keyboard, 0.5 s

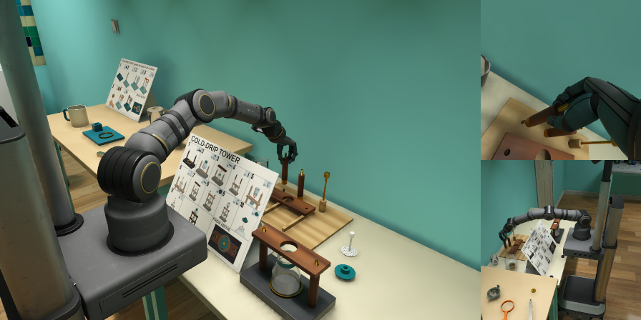R 162 560 1144, 0 100 0, 88 0 47, 14, tips 12 24 104, 19 52 106, 4 49 105. Base. Camera 708, -1 44 90, 100 1 0

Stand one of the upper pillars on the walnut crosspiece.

> r78 s83 q11 x14
